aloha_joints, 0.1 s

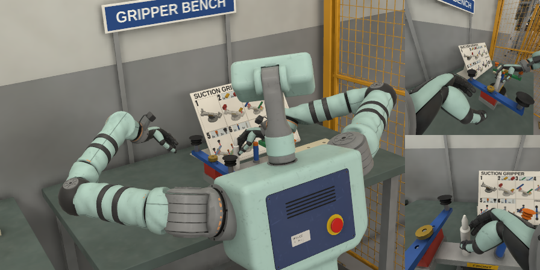R joints 94 87 -90 117 -134 31 -78, 566 -204 150, 19 67 -72, 96 -26 1, 24, tips 13 21 105, 18 58 106, 3 56 106. L joints 81 56 -48 92 127 -65 53, 546 42 232, -37 -63 -68, -87 49 2, 42, tips 13 -12 104, 18 -66 105, 4 -67 105. Torso joints 205. Base. Camera -849 682 845, 83 -44 -36, -49 -87 -7
[1.407, 0.971, -0.830, 1.606, 2.213, -1.128, 0.923, 0.52, 0.013, -0.012, 0.104, 0.018, -0.066, 0.105, 0.004, -0.067, 0.105, 1.637, 1.515, -1.567, 2.046, -2.340, 0.534, -1.354, 0.29, 0.013, 0.021, 0.105, 0.018, 0.058, 0.106, 0.003, 0.056, 0.106, 0.205, 0.000, 0.000, 0.000]

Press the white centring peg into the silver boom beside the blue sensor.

[1.407, 0.972, -0.830, 1.607, 2.212, -1.128, 0.924, 0.51, 0.013, -0.012, 0.104, 0.018, -0.066, 0.105, 0.004, -0.067, 0.105, 1.675, 1.601, -1.587, 2.061, -2.217, 0.511, -1.452, 0.46, 0.013, 0.015, 0.105, 0.018, 0.064, 0.106, 0.003, 0.063, 0.106, 0.205, 0.000, 0.000, 0.000]
